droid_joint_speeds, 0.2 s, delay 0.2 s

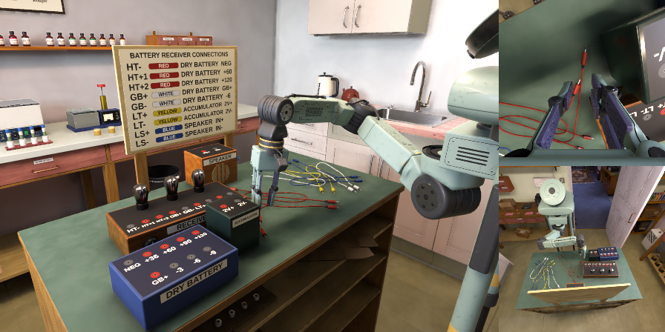R joints 27 109 -73 113 111 -92 113, 584 258 88, 5 10 -99, 39 92 11, 29. Torso joints 608. Base. Camera 26 837 482, 68 -64 -35, -68 -73 1

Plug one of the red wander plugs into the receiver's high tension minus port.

[-0.02, -0.02, -0.03, 0.04, -0.02, 0.03, 0.04, 0.76, 0.000, 0.000, 0.000, 0.00]
